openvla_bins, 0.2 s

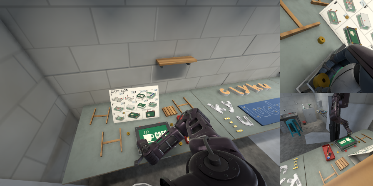R 5 372 647, 0 74 67, -41 -61 68, 19, tips 11 23 104, 20 55 106, 5 54 105, -8 36 47, -18 35 43. Base. Head -28 42. Camera 1606, 0 -74 -67

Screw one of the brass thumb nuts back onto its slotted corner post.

128 128 128 127 104 105 75 126 122 128 128 132 129 128 132 129 128 128 128 128 128 128 128 128 128 128 128
